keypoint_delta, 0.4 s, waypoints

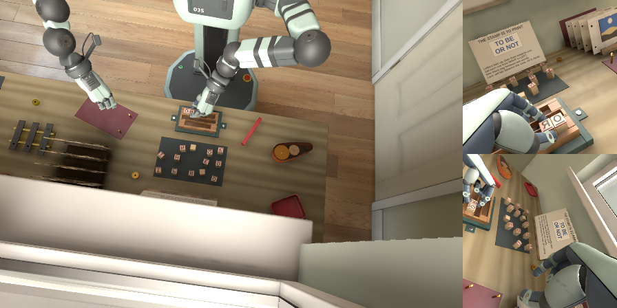R -288 849 407, -1 100 -4, 66 -3 -75, 12, tips 13 22 104, 13 57 105, 5 36 62, -8 34 55. L -52 986 449, -52 86 1, 9 4 100, 5, tips 13 -28 104, 13 -53 105, 5 -38 53, -9 -35 47. Base. Camera 1026, 8 95 29, 100 -8 0

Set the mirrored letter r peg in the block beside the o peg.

R500500500503500497497500503t500500500i500499500m500500500r500500500 L500500500501500505500500496t500501500i500499500m500500501r500501500 B500500500
